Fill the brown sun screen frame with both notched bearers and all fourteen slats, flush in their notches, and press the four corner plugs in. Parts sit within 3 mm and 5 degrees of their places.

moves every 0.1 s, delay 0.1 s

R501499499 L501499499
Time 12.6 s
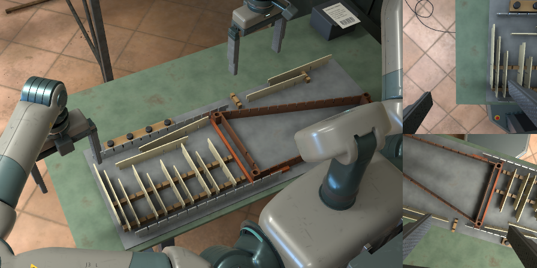C552 R532738492500600500418500442128e614685510 L424757418500600500581500558128e412703334

B499504501
B495514502
B490527504
B485540505
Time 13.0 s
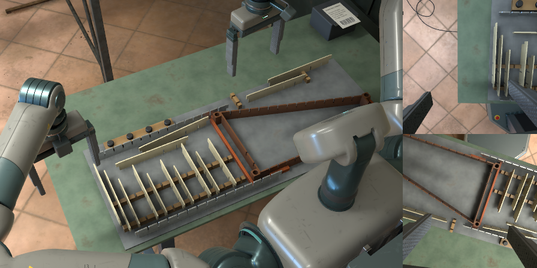C552 R531738490500600499419499442128e612685508 L422757415500600500581501558128e410703332

B482550507
B480557508
B479559509
B479557508
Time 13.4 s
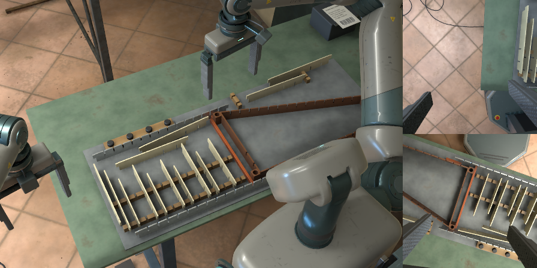C552 R516738472500600500420500440128e598684492 L409757395500600500580500560128e399703311

B481552508
B484544507
L503498502 B488533505
B493519503
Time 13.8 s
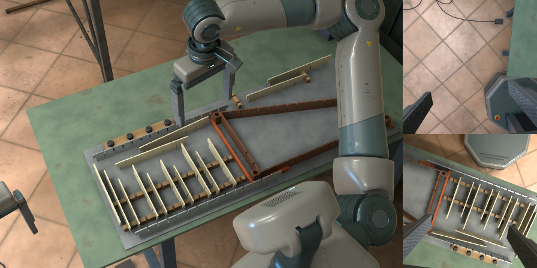C552 R499738449500600500421500438128e582685473 L394757369500600500579500562128e387703288

R504501503
hold
hold
hold
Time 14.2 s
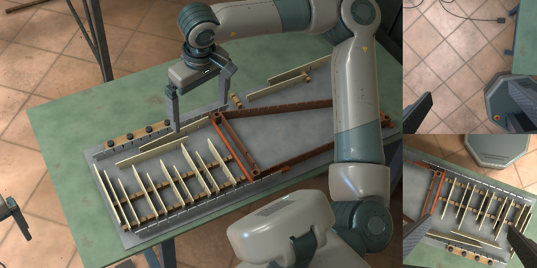C552 R498738448500600500421500438128e579685469 L393757368500600500578500562128e385702284

hold
hold
hold
hold
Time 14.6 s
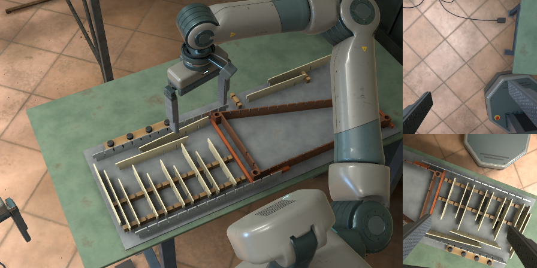C552 R497738446500600500422500438128e578685469 L392757366500600500578500562128e385703283

R501504498500504500460
R499509495500508500460
R498515491500514500460
R497520489500518500460
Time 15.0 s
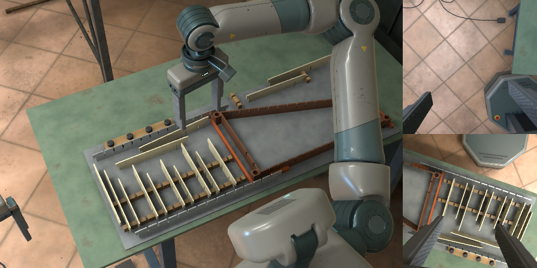C552 R497740446500600500419500442088e578685469 L392757367500600500578500562128e385703283

R496524487500521500460
R495527486500523500460e492500500
R495528485500525501460e491499499
R495528485500526501468e490499499
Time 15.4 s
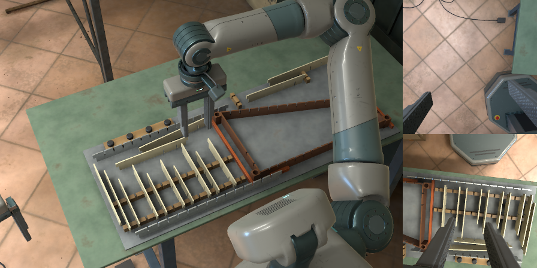C552 R496747442501600500408501462034e576685469 L392757367500600500578500562128e385703283

R495528485500526501500e489500500
R495529485500525500500e487501500
R495530485500525500500e485501500
R494529485500525500500e485501500
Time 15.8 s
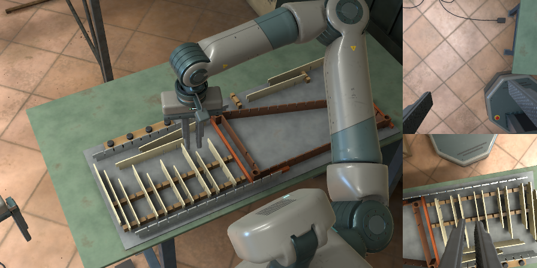C552 R494757437500600500401500489016e573684469 L392757367500600500578500562128e385703283

R495525487500526501500e487500499
R496521488500526501500e488499498
R497519490500525501500e489498498
R497518490500525500500e488498498
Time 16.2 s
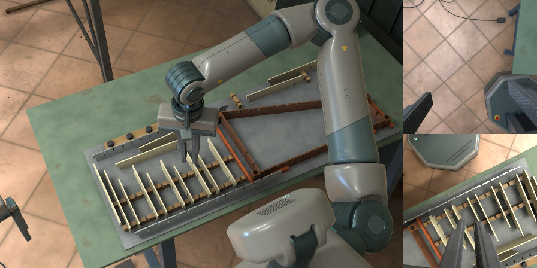C552 R492765433500600500402500518016e568684468 L392757367500600500578500562128e385703283

R497522489499525500500e486499498
R496525487500526500500
R495529486500526501500
R495530485500526501500
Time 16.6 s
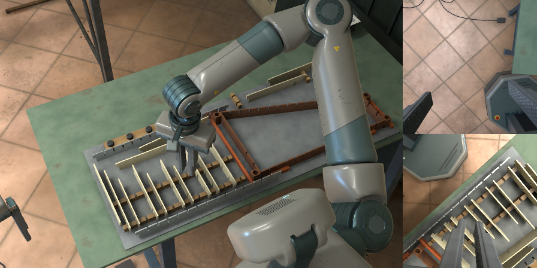C552 R490772430501600500410501544016e564683467 L392757367500600500578500562128e385703283

R495531484500525501500
R495531485500525500500
R495532485500525500500
R495533485500525500500e473505496
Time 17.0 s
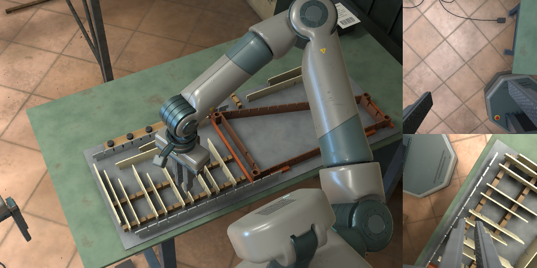C552 R488782425501600500426500567016e557684466 L392757367500600500578500562128e385703283

R495533486500524501500e473506495
R496532487500523501500e474507495
R497531489500519501500e476510497
R498529491500515501500e479511499
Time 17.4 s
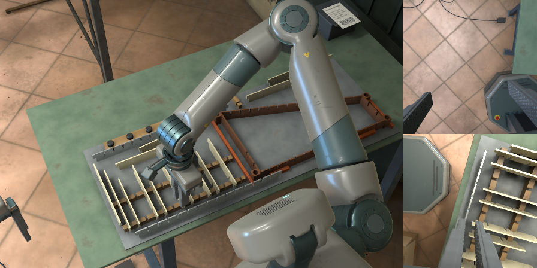C552 R486793421500600500446500584016e548685464 L392757367500600500578500562128e385703283

R499521494
R500511497500505500500
hold
hold
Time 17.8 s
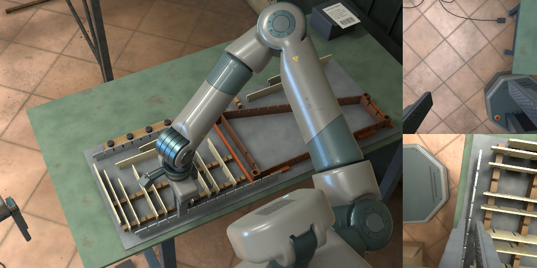C552 R485799419500600500455500589016e543688464 L392757367500600500578500562128e385703283

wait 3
R502499500
hold
hold
R502505499500500501500
R502511498499500501500
R502518498
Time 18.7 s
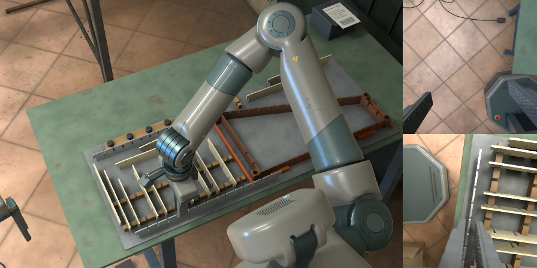C552 R486800419500600500456500590016e543688464 L392757367500600500578500562128e385703283

R502521499
R501518499
R501513499
R501506500
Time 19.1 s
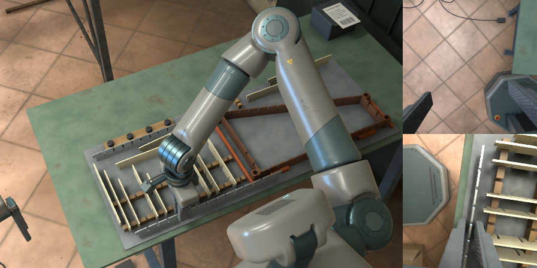C552 R486806419500600499456501590016e541692465 L392757367500600500578500562128e385703283

hold
hold
R502500500500500501484
hold
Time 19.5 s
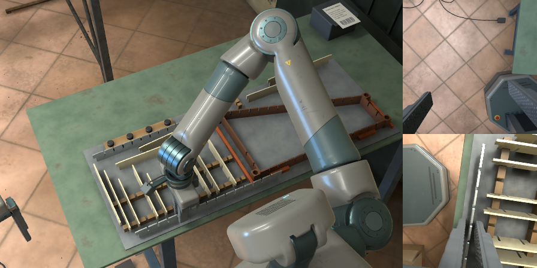C552 R486807419500600499456501590016e540693465 L392757367500600500578500562128e385703283

hold
hold
R501498499500500500500
R501492499
R501483500e505489496
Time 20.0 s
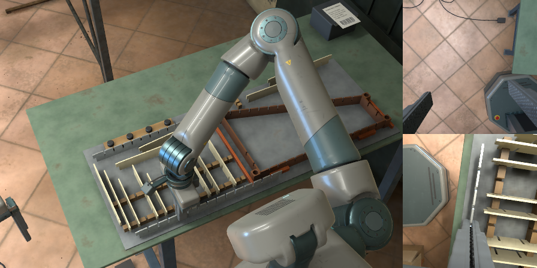C552 R486807419499600499456500590003e540693465 L392757367500600500578500562128e385703283

R501469500
R504458501
R514454507
R526457516
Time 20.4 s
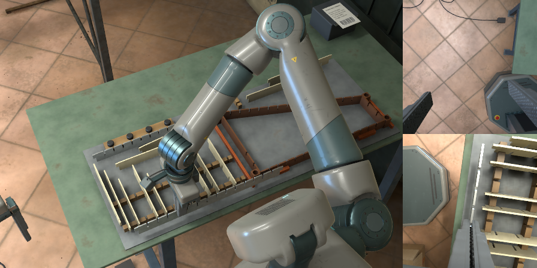C552 R486800419499600499456500590003e544688464 L392757367500600500578500562128e385703283

R541469526500500501500e562490510
R551481533499500501500e572499514
R557491537e578507515
R559496539e581514513
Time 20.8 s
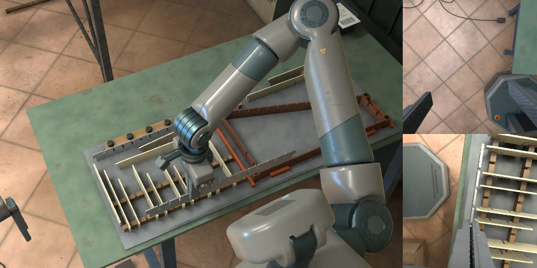C552 R496789426498600499455500590003e562684467 L392757367500600500578500562128e385702283

R561499539500500500500e583519509
R560500539500500501500e587530508
R561500539e589540505
R561500539
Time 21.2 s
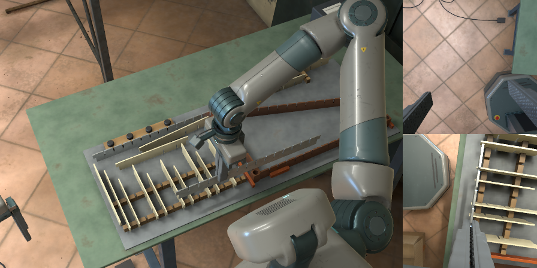C552 R514788438496600498455500589003e589689471 L392757367500600500578500562128e385703283

R561500540500501500500e586551494
R561500540500501500500
R561500539
R561500539500500500500
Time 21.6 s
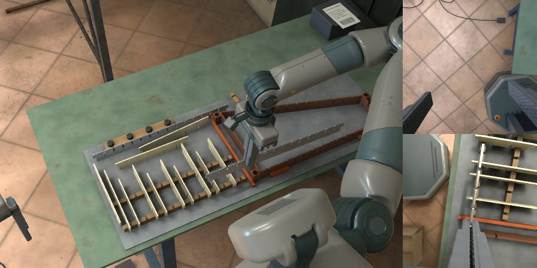C552 R532788451495600497455500590003e618705470 L393757367500600500578500562128e385703283

R560500539500500500500
R558500538500500500500
R552501534500500500500
R543503528500500500500
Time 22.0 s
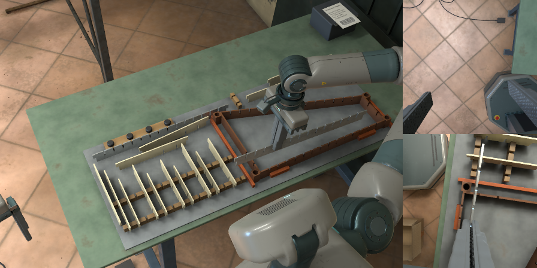C552 R549788462493600497455500589003e640719461 L393757367500600500578500562128e385703283

R531506519
R519508512
R509507506
hold
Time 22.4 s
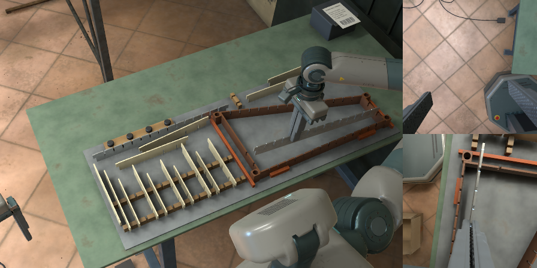C552 R562790471493600496455500589003e650728455 L393757367500600500578500562128e385703283

hold
hold
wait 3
R499498499
hold
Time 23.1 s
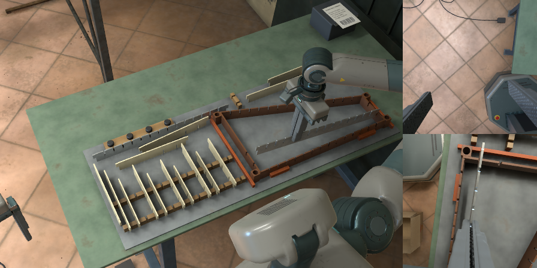C552 R563792472493600496455500589003e650729455 L393757367500600500578500562128e385703283

hold
hold
hold
R501498499502501497500
R501497500503501495500
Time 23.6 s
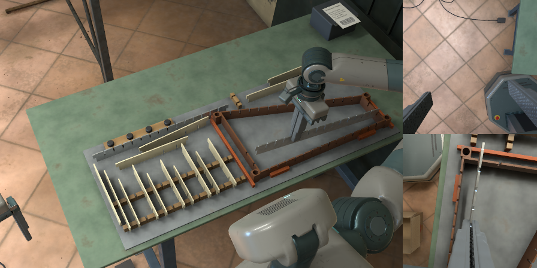C552 R563791472493600496455500590003e650729455 L393757367500600500578500562128e385703283

R500496500503501494500
R500496500503500495500
hold
hold
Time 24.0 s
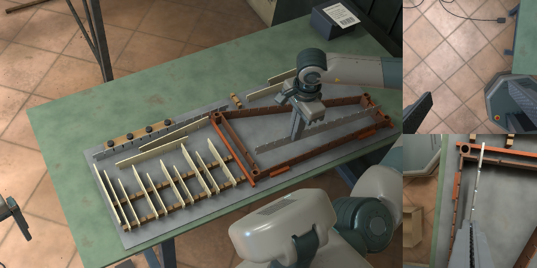C552 R563791472499600500456500590003e648726457 L393757367500600500578500562128e385703283

hold
R501502499
R500506499
R500511499
R501514499
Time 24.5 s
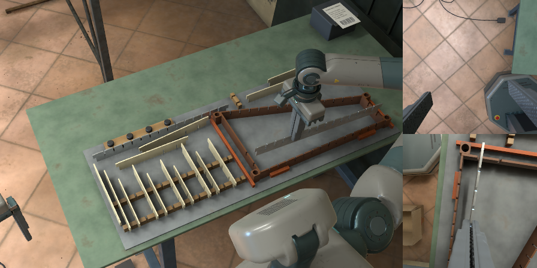C552 R563791472499600500456500590003e647726457 L393757367500600500578500562128e385703283

R501513499
R501511499
R500507500
hold
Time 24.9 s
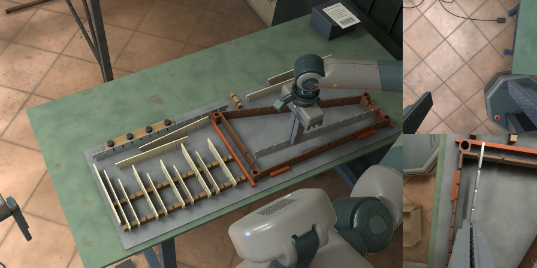C552 R563796472499600500456500590003e647727457 L393757367500600500578500562128e385703283

R501501498
R502500496
R503501498
R504503501
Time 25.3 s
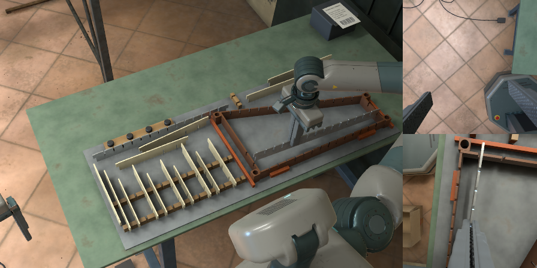C552 R563797472499600500456499590003e647728457 L393757367500600500578500562128e385703283

R503510501501500498500
R501516500502500496500
R500517499503500495500
R500514499503500495500
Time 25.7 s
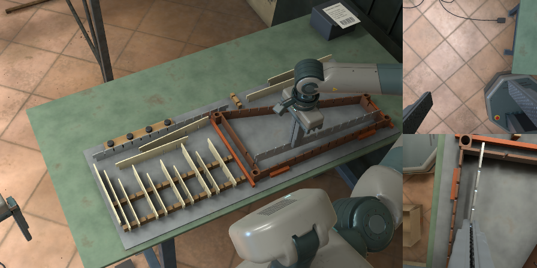C552 R564800472501600501456500590003e647728458 L393757367500600500578500562128e385703283

R500508500
Re496503504
R501501498
R502501497
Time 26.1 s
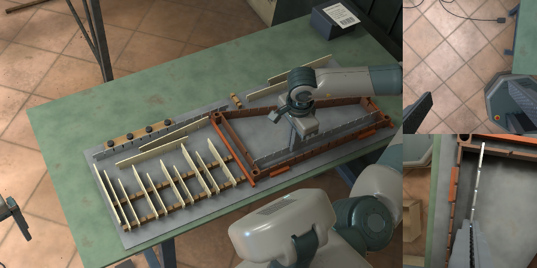C552 R563803472505600503456499590003e644728460 L393757367500600500578500562128e385703283

R501504497500500499500
R500507498
R499508498500500498500
R499508498
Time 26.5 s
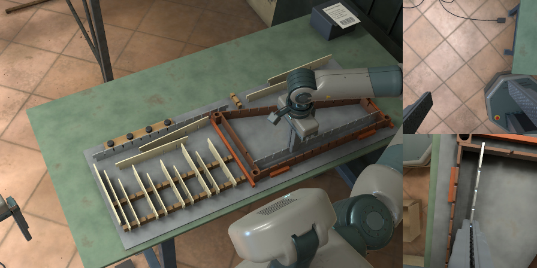C552 R563805472505600504456499590003e644729460 L393757367500600500578500562128e385703283

hold
hold
hold
hold
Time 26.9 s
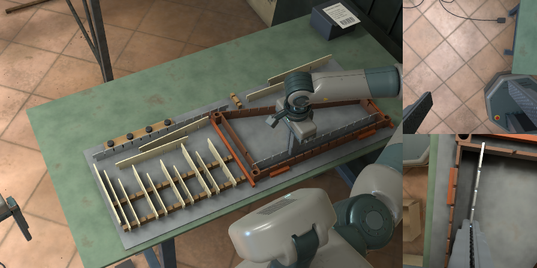C552 R563807472506600504456499590003e643729461 L393757367500600500578500562128e385703283

hold
R501499499
R502499499500500500514
hold
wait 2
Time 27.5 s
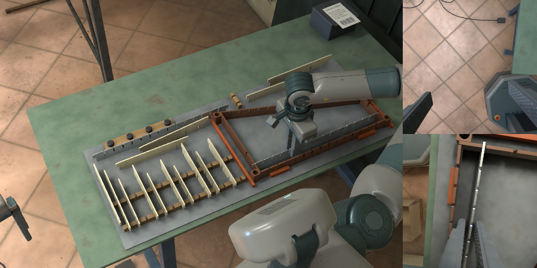C552 R563807472506600504456499590017e643729461 L393757367500600500578500562128e385703283

R500497500
R500488499
R498477500
R488467504
R474464509
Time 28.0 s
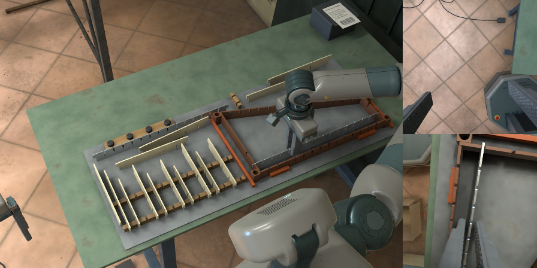C552 R563804472506600504456499590017e643728461 L393757367500600500578500562128e385703283

R457470515500500501500e457470524
R444480520499500501493e445468529
R436489523499500502500
R432495524
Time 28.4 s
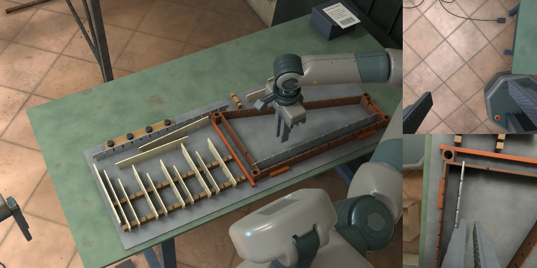C552 R552795476505600503456499590009e633721466 L393757367500600500578500562128e385702283

R431498525499499502500
R431499525499499502500e432485522
R431499525499500503500
R430499525500500503500
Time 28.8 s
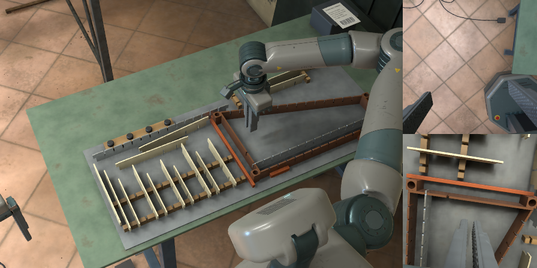C552 R531794484505600501456501590009e612714475 L393757367500600500578500562128e385702283

R430499525500500503500
R431501525
R435504524500500503500
R441509522e439508505
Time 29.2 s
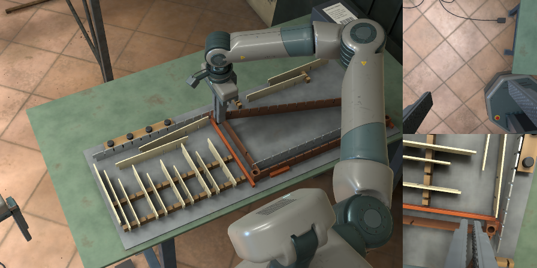C552 R509794492502600500456501590009e590712479 L393757367500600500578500562128e385703283

R454516517e451510503
R467520513e462512502
R482517507e479510501
hold
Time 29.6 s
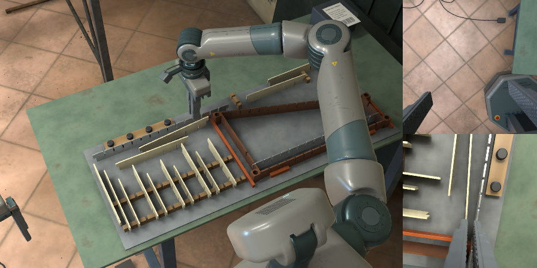C552 R492798498501600499456501590009e573715480 L392757367500600500578500562128e385703283

hold
R500501500500500501500
R501500500
hold
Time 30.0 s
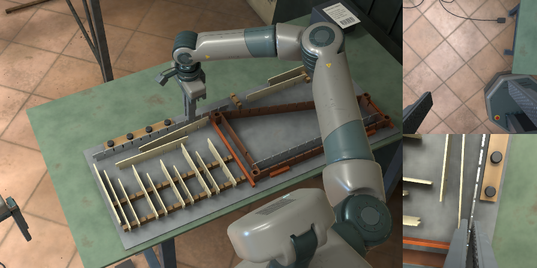C552 R490800499501600500456500590009e571716480 L393757367500600500578500562128e385703283

R501500500
R500503500
R500508500
R500514500
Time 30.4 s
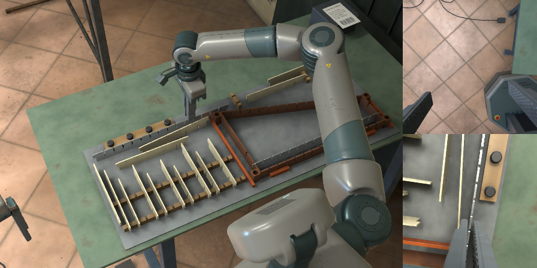C552 R490801499500600500456500590009e571717480 L392757367500600500578500562128e385703283

R501518500
R501517500
R501512499
R501506499
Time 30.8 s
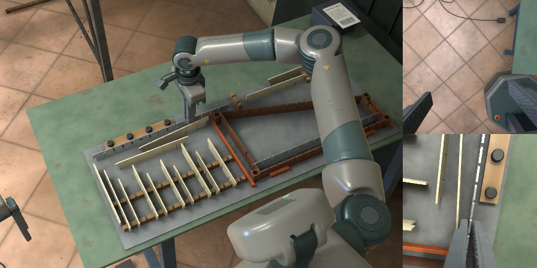C552 R489806499500600500456500590009e571719481 L392757367500600500578500562128e385703283

hold
hold
R501500500500500501491
hold
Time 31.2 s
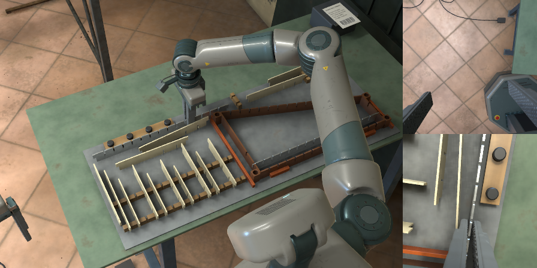C552 R489808499500600500456500590009e571720481 L393757367500600500578500562128e385703283

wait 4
R501498499
R501492499
R501483499
R501468499
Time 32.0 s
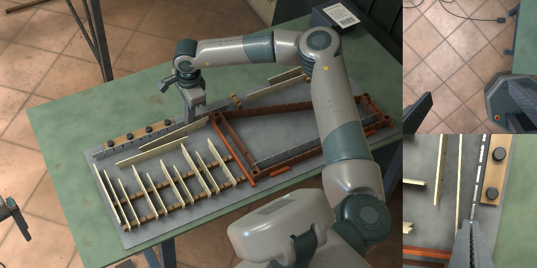C552 R489807499500600500456500590002e571720481 L392757367500600500578500562128e385703283

R503457499
R514452499500500500500e512477496
R529454500e525478496
R548466500500500499500e542483496
